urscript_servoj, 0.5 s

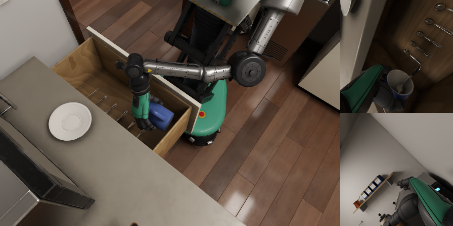R joints 45 48 0 125 -119 50 -85, 493 -181 767, 40 91 2, 89 -40 21, 96, tips 15 -12 123, 21 106 124, 4 106 125, -13 107 122, -28 104 102. L joints 46 13 -57 83 18 -107 38, 458 89 188, -43 41 -80, -89 -7 44, 69, tips 15 -6 124, 21 -89 125, 5 -91 125, -13 -89 122, -28 -86 109. Torso joints 306. Camera 727 338 971, -35 -24 -90, -62 78 4
servoj([0.7780, 0.8401, 0.0040, 2.1780, -2.0790, 0.8658, -1.4848]) # right
rq_move(0) # right
set_thumb([0.015, -0.012, 0.123]) # right
set_index([0.021, 0.106, 0.124]) # right
set_middle([0.004, 0.106, 0.125]) # right
set_ring([-0.013, 0.107, 0.122]) # right
set_little([-0.028, 0.104, 0.102]) # right
servoj([0.7975, 0.2315, -1.0033, 1.4488, 0.3147, -1.8621, 0.6662]) # left
rq_move(71) # left
set_thumb([0.015, -0.006, 0.124]) # left
set_index([0.021, -0.089, 0.125]) # left
set_middle([0.005, -0.091, 0.125]) # left
set_ring([-0.013, -0.089, 0.122]) # left
set_little([-0.028, -0.086, 0.109]) # left
set_torso([0.306])

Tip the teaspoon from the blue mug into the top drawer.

servoj([0.7763, 0.8405, 0.0061, 2.1787, -2.0773, 0.8651, -1.4857]) # right
servoj([0.8665, 0.0562, -1.1704, 1.0860, 0.2958, -1.8626, 0.4480]) # left
rq_move(110) # left
set_thumb([0.015, -0.047, 0.116]) # left
set_index([0.020, -0.066, 0.123]) # left
set_middle([0.005, -0.077, 0.124]) # left
set_ring([-0.013, -0.079, 0.122]) # left
set_little([-0.027, -0.087, 0.109]) # left
